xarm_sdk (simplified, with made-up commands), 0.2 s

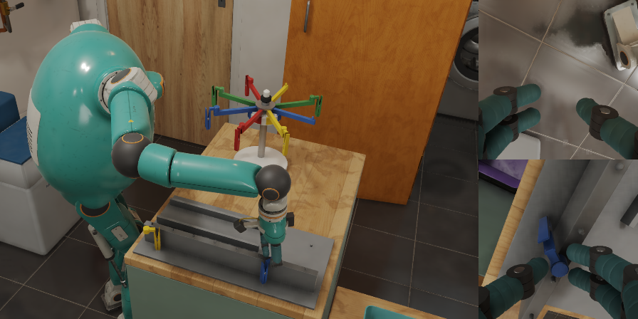R 206 -730 987, 12 6 -99, 28 96 9, 15, tips 0 -17 145, 12 15 147, -12 16 147. L 66 331 372, -7 -6 -100, -36 -93 8, 30, tips 0 24 146, 12 -23 147, -12 -23 147. Base. Camera -249 -1404 1829, 38 72 -58, 90 -44 5
right.set_servo_cartesian([205.8, -730.4, 987.2, 174.8, 5.9, 163.3])
right.set_gripper_position(103)
right.move_thumb(0.0, -16.9, 145.2)
right.move_index(11.5, 15.2, 147.0)
right.move_middle(-11.5, 15.8, 146.8)
left.set_servo_cartesian([66.4, 331.5, 372.1, 175.2, 2.7, -21.5])
left.set_gripper_position(200)
left.move_thumb(0.0, 24.0, 145.8)
left.move_index(11.5, -22.7, 146.7)
left.move_middle(-11.5, -22.7, 146.7)
base.move(0.0, 0.0, 0.0)

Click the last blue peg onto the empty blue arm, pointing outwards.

right.set_servo_cartesian([207.2, -730.4, 984.5, 174.8, 6.0, 163.3])
right.set_gripper_position(51)
right.move_thumb(0.0, -12.9, 146.2)
right.move_index(11.5, 9.2, 147.0)
right.move_middle(-11.5, 10.8, 146.8)
left.set_servo_cartesian([66.6, 331.3, 372.1, 175.1, 2.6, -21.5])
left.set_gripper_position(205)
left.move_index(11.5, -22.6, 147.0)
left.move_middle(-11.5, -22.6, 147.0)
base.move(0.0, -0.1, 0.0)
